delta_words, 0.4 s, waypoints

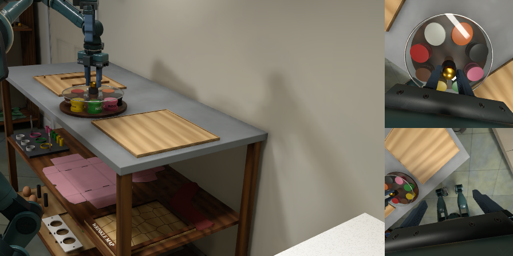R -281 200 1266, 0 100 0, 16 0 -99, 110. L -355 447 1637, 0 100 0, 93 0 -38, 37. Base. Camera 1368, 2 35 94, 100 -6 0

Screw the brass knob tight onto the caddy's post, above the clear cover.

R right 0 L right 0 ccw 36 B500500500
